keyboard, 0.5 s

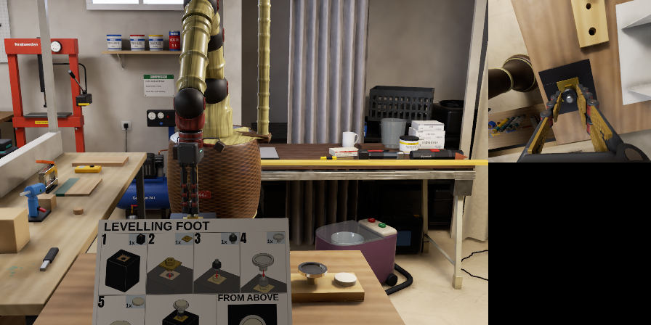R -141 456 1339, 0 100 0, -14 0 -99, 32. Camera 666, 0 25 97, 100 0 0

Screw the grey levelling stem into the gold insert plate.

> f1 e55 x10
